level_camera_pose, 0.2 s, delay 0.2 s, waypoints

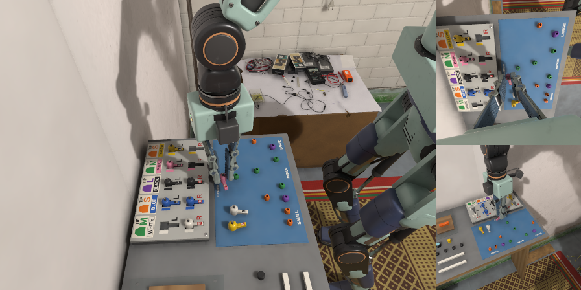R -9 469 384, 0 100 1, 97 0 25, 14. Base. Camera 514, -3 72 70, 100 4 0
R498617346500600501597500525014 B500500500

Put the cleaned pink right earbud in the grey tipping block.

R489615352500600501558500581010 B501501500
